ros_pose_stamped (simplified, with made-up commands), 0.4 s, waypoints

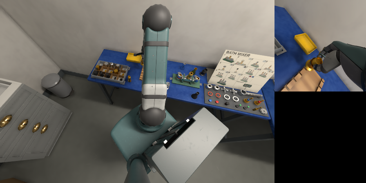R 515 -346 144, 0 -1 -100, 78 -62 0, 24, tips 15 26 124, 21 65 125, 4 64 125. Base. Head -38 62. Camera -9 133 856, 37 -29 -88, -62 -79 0
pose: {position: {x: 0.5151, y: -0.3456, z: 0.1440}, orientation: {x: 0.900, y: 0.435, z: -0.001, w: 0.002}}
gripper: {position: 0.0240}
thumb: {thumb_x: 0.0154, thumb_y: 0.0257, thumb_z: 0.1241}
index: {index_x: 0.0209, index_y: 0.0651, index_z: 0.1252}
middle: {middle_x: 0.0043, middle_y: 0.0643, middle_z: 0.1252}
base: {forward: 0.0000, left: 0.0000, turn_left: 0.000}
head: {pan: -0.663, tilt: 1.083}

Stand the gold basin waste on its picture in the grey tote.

pose: {position: {x: 0.5867, y: -0.2156, z: 0.1439}, orientation: {x: 0.837, y: 0.548, z: 0.001, w: -0.002}}
gripper: {position: 0.0094}
thumb: {thumb_x: 0.0164, thumb_y: 0.0407, thumb_z: 0.1201}
index: {index_x: 0.0204, index_y: 0.0555, index_z: 0.1222}
middle: {middle_x: 0.0047, middle_y: 0.0587, middle_z: 0.1230}
head: {pan: -0.665, tilt: 1.083}
